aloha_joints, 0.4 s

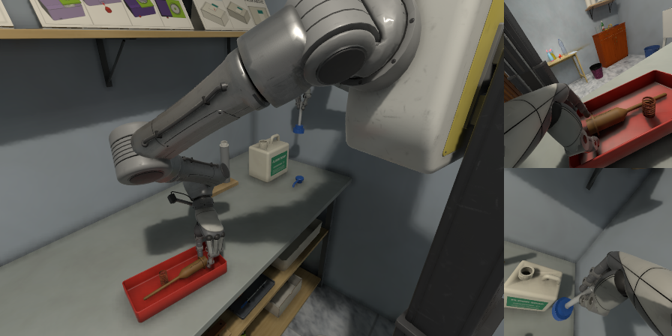R joints 31 42 -23 109 26 -85 45, 687 -325 344, 7 0 -100, 99 -12 7, 3, tips 17 38 134, 26 58 136, 7 57 136, -11 46 60. L joints 43 43 -82 87 89 -94 -118, 397 316 33, -14 25 -96, 99 7 -13, 25, tips 14 -22 134, 16 -79 136, 7 -47 80, -11 -43 71. Torso joints 915. Base. Camera -183 546 629, 74 -51 -44, -57 -82 0
[0.754, 0.749, -1.437, 1.527, 1.562, -1.640, -2.066, 0.24, 0.014, -0.022, 0.134, 0.016, -0.079, 0.136, 0.007, -0.047, 0.080, -0.011, -0.043, 0.071, 0.537, 0.740, -0.403, 1.911, 0.454, -1.482, 0.781, 0.03, 0.017, 0.038, 0.134, 0.026, 0.058, 0.136, 0.007, 0.057, 0.136, -0.011, 0.046, 0.060, 0.915, 0.000, 0.000, 0.000]

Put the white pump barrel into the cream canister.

[0.791, 0.814, -1.430, 1.645, 1.608, -1.663, -2.007, 0.24, 0.014, -0.022, 0.134, 0.016, -0.079, 0.135, 0.007, -0.047, 0.080, -0.011, -0.043, 0.071, 0.536, 0.739, -0.403, 1.911, 0.453, -1.481, 0.781, 0.00, 0.013, 0.045, 0.132, 0.025, 0.055, 0.134, 0.006, 0.054, 0.134, -0.011, 0.046, 0.061, 0.916, 0.000, 0.000, 0.000]
